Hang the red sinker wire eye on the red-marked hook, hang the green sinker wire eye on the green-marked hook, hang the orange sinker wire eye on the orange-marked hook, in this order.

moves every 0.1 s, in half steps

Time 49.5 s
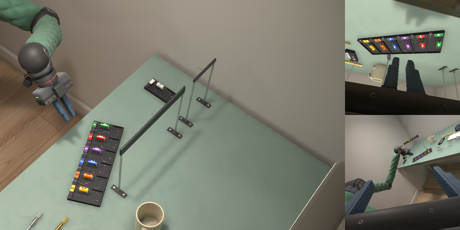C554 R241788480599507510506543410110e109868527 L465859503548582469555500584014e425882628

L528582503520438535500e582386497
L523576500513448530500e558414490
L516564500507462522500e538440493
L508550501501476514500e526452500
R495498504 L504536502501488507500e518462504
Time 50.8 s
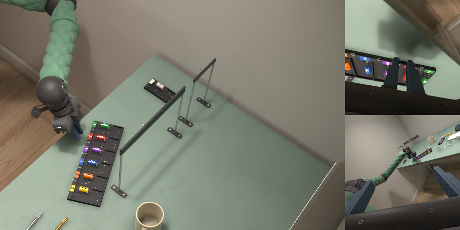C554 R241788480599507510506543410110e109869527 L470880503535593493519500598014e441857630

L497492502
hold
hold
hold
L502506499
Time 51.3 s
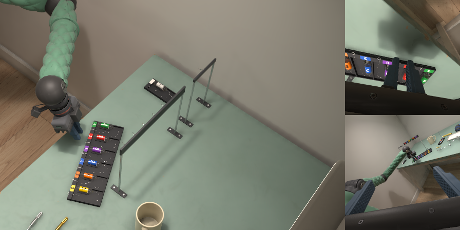C554 R241788480599507510506543410110e109869527 L470880503535593493519500598014e441857630

L506516498
L509522495
L512522493
L512514496
L507504499
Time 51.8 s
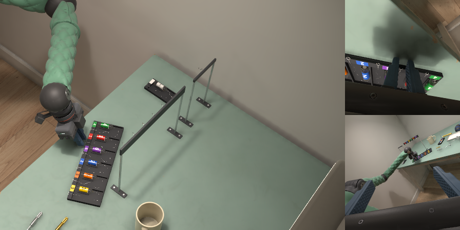C554 R241788480599507510506543410110e109869527 L473886501535593493519500598014e441857629

L501496502
hold
hold
hold
L500498500500500500493
hold
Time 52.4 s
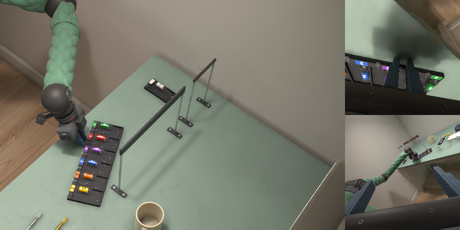C554 R241788480599507510506543410110e109869527 L474886501535593493519500598006e441857629

hold
L500494503500500500497
hold
L498496501
L498496501500500500508
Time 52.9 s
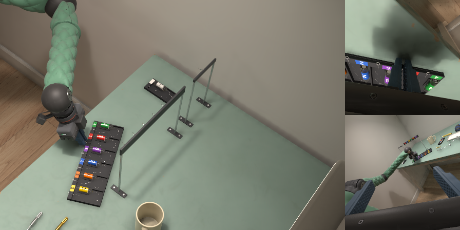C554 R241788480599507510506543410110e109869527 L474886501535593493519500598005e441857628

hold
hold
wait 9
L497498502500500500510
L497496502500500500508
L498496501
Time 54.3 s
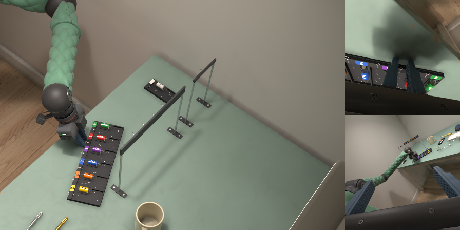C554 R241788480599507510506543410110e109869527 L474886501535593493519500598016e441857629

hold
hold
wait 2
L500494503499500498493
hold
L498496501500500500500
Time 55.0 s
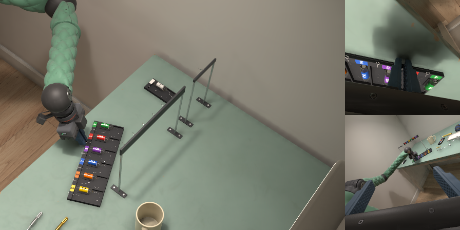C554 R241788480599507510506543410110e109869527 L474886501536593493519500598006e441857629

hold
hold
hold
L498482504
L499464506500502500500
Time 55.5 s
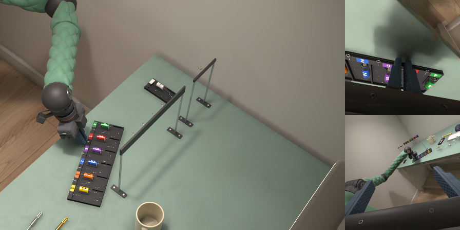C554 R241788480599507510506543410110e109869527 L474885501535593493519500598006e441857629

L507438512503510498500
L519416521508524494500
L532406531516546488500
L538408536521566481500
L533416533527580476500
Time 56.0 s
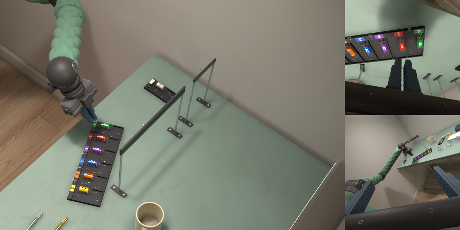C554 R241788480599507510506543410110e109869527 L482862508542590489556484581006e444848634

L523432523531582475500
L520436515533584471500
L516438510535586470500
L513438507537580469500e507458522
L518434506540582466500e507456522
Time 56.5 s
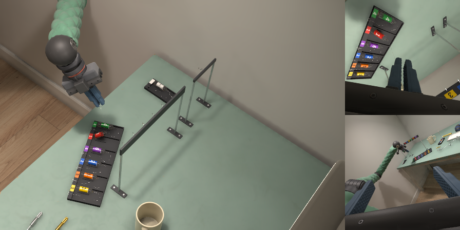C554 R241788480599507510506543410110e109869527 L487845511554582479584446508006e445838642

L530436512540580466500e503466523
L548442519538576465500e498474527
L573450522540574461500e497476528
L594458523544576458500e497474528
L602470519542572459500e499472524
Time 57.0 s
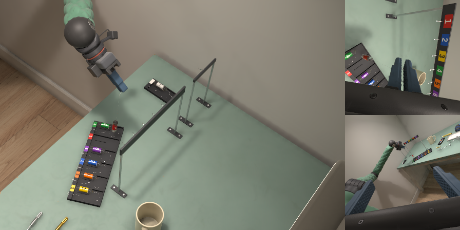C554 R241788480599507510506543410110e109868527 L503833515561572468545435439006e444831650

L606476516542570457500
L604482513544568453500
L600484518543564451500
R496496508 L502492509500500497500
hold
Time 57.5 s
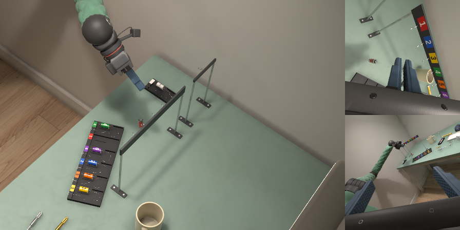C554 R241789479599507510506543410110e109868527 L517830516564567462510443418006e444828653

L502498506500500500500
hold
hold
L498494504e505504486
L497494502e504520476
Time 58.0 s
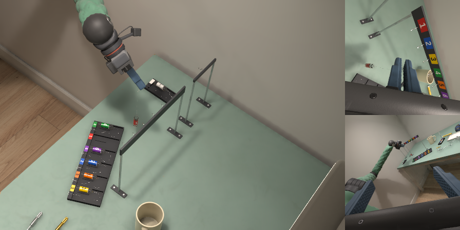C554 R240788480599507510506543410110e109868527 L517829516564567461510443419006e444829653

L500496503
R500498503
L498496501
hold
R498496501
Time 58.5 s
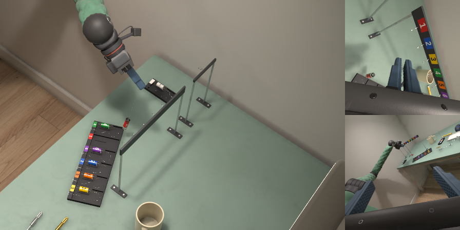C554 R241789480599507510506543410110e109868527 L517829516564567462511443419006e444829653

L500498503
hold
hold
L497496502
hold
